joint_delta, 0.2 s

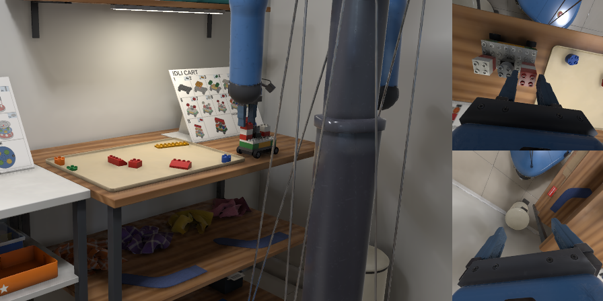R joints 20 -14 122 0 -108 0, 326 -304 115, 0 0 -100, 34 94 0, 94. L joints -25 6 101 0 -108 50, 432 51 119, 0 0 -100, -42 91 0, 39. Torso joints 815. Base. Camera -1282 786 487, 90 -35 -25, -35 -94 4

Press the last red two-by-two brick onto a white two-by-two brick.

R500500499500500500500 L500505517500478500500 B500500500
